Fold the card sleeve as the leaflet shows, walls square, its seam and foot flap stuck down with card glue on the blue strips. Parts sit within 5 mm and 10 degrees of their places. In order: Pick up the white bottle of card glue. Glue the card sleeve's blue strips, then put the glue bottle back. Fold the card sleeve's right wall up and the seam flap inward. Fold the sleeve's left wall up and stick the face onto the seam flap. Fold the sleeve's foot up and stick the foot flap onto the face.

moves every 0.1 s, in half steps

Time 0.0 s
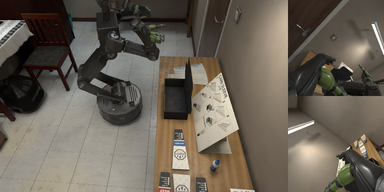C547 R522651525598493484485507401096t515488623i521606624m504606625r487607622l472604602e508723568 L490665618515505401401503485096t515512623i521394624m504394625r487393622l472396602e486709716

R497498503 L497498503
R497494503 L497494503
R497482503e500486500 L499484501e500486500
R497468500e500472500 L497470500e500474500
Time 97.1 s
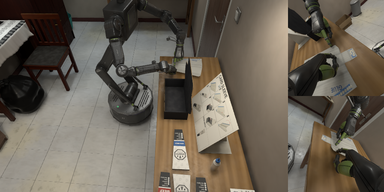C547 R540768551504600507561492579000t533578594i531619617m505540564r490537559l478537554e453723520 L561765597503599516514484598000t533422595i529390621m505460564r490462559l478462554e541705683

R499532503512502490500i498495503 Li498501500
R503512508506500494500i499496502
Ri499495502
R502498503i499494502
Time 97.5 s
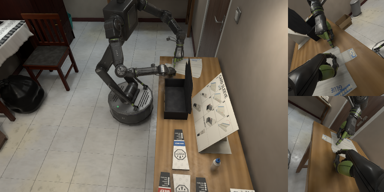C547 R541770552508599511561486578000t533578594i529613620m505540564r490537559l478537554e450726522 L561765597503599516514484598000t533422595i529389621m505460564r490462559l478462554e541705683

R501498502i499494502
R500500500500500500500i499495502
Ri499496502 Li498502501
R500500500498500501500
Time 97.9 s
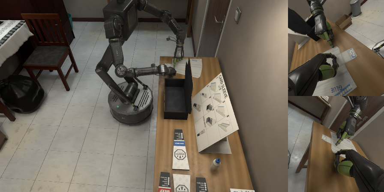C547 R541770552509599511561486578000t533578594i528609622m505540564r490537559l478537554e451726522 L561765597503599516514483598000t533422595i529390621m505460564r490462559l478462554e541705683

R502492496492492505500i500498501
R505484490483484511500
R507482489478482514500
R509482492478482514500i500500499 Li498502501
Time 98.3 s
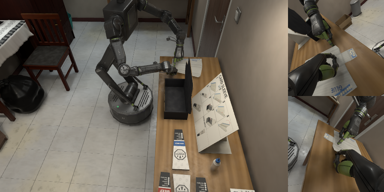C547 R542767550500600499552500585000t533578594i528607623m505540564r490537559l478537554e457723520 L561765597503599516514484598000t533422595i529390621m505460564r490462559l478462554e541705683

R510486496478482514500i500502499
R510490501480482513500
R507494503488488507500 Li497502502
R503500505i500501500
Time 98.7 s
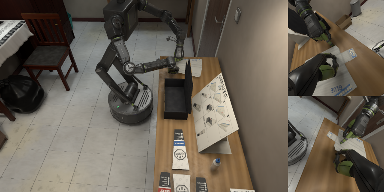C547 R543766549494599488543514589000t533578594i528609622m505540564r490537559l478537554e466719521 L561765597502599516514484598000t533422595i529390621m505460564r490462559l478462554e541705683

R503502508
R504502514 Li497503501
R505500516 Li497505501
R506500517i501501499 Li498504501
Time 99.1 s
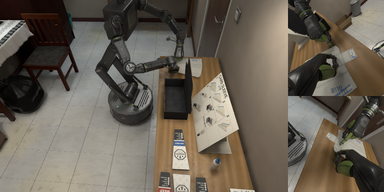C547 R544766551494599488543513589000t533578594i528606623m505540564r490537559l478537554e467720522 L561765597503599516514484598000t533422595i528391622m505460564r490462559l478462554e541705683

Li498502500
Li498500500
Ri500508497
Ri500509497
Ri500511497 Li499500500
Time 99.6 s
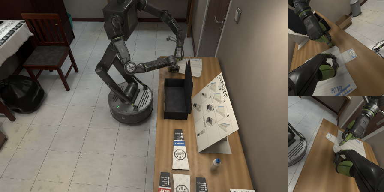C547 R545766552494599488543513589000t533578594i528603623m505540564r490537559l478537554e468720522 L561765597503599516514484598000t533422595i528391622m505460564r490462559l478462554e541705683

R500498504i501512496
R500494504
R502490506i500510496
R503488508i500511496 Li498500500
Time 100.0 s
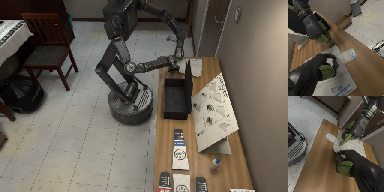C547 R545764552494599488543514589000t533578594i528606623m505540564r490537559l478537554e468719522 L561765597503599516514484598000t533422595i529390621m505460564r490462559l478462554e541705683

R501486509i500512495
R501486509i501512495 Li498500500
R503490508i501512495
Ri501512495
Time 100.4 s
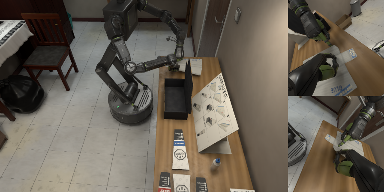C547 R545762552494599488543514589000t533578594i529613620m505540564r490537559l478537554e468719521 L561765597503599516514483598000t533422595i529390621m505460564r490462559l478462554e541705683

Ri501510495
hold
Ri500502499 Li498501501
Ri500504498
